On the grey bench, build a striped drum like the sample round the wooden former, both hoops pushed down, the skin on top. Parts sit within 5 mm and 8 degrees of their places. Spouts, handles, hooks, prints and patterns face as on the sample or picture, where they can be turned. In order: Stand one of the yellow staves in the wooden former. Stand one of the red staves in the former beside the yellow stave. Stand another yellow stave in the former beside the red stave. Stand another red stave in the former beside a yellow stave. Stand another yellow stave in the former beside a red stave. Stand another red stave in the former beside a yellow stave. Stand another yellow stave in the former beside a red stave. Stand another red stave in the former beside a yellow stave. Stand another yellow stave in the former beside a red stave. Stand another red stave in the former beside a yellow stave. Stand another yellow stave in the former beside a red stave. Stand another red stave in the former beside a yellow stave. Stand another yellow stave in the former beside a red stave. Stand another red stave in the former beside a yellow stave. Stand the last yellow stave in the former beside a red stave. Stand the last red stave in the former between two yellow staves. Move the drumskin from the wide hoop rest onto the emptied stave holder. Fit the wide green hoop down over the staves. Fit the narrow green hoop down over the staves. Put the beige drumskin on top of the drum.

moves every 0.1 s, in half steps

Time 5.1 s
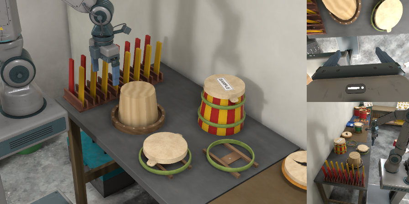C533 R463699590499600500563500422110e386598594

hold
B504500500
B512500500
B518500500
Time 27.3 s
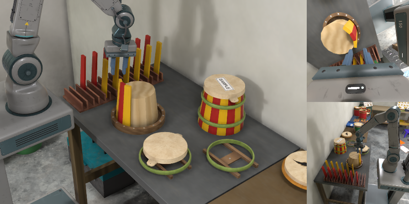C533 R469719635488599503404489472032e415602614

R427480596500480500500
R416492607500476500500
R411500610500474502500
R411500610500474502500
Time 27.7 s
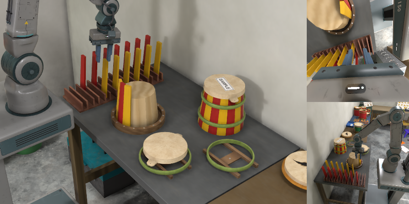C533 R452717656488599500410489457032e407600616

R413500611500474500500
R414504609502476500500
R419520597502478500500
R431538580502484500500
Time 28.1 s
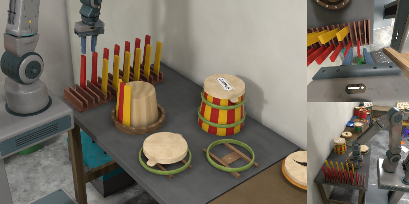C533 R436719677488599498419489443032e406601622

R453560550
R473572524
R488570505500498502500e535522542
R494554501e530518530
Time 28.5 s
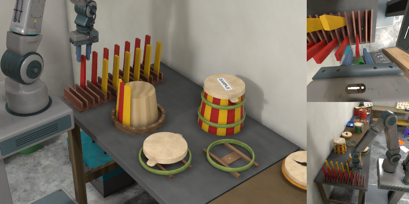C533 R430733682488599497420489441032e411605633

R497530497e517510516
hold
R500502500
hold
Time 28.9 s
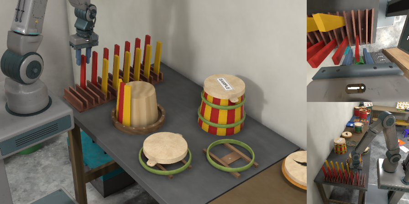C533 R430735682488599498420489441032e413607635

hold
R500498498500502500468
hold
hold
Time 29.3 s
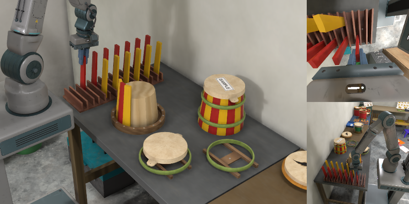C533 R430735681488599498420489441010e413607635

R500500500
R500490500
R500470500
R502444500
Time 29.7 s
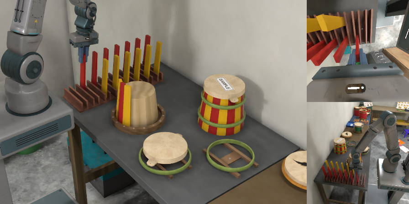C533 R430731682488599498420489441010e412606634

R502424500
R512424486500498500500
R524438461500494500500
R538458427500488500500
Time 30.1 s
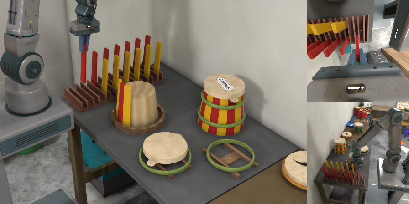C533 R432719679488599498421489440010e406602623

R551476399500478500500
R559490383500470500500
R563498375500468500500
R563500375498466500500
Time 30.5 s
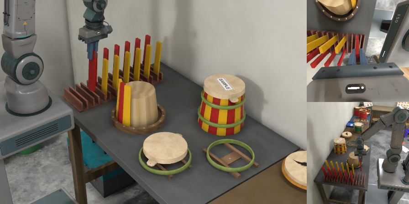C533 R445716654488599497435489425010e402599613

R564500374499466498500
R565500376498466500500
R565500376498466500500
R569500377498464500500
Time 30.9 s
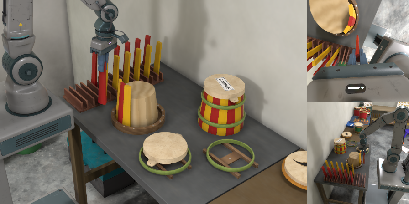C533 R457716629489599494454489412010e402599608

R573500380499464498500
R582500390498466500500
R594502410498468500500
R594504434498472500500
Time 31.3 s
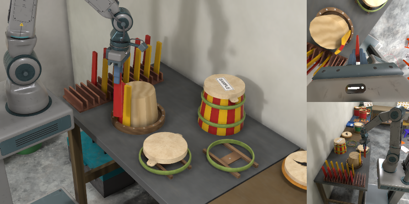C533 R474716608491599491476489404010e410600608

R580510458500480498500
R556520491500486498500
R537536525500490500500
R524544545498494500500
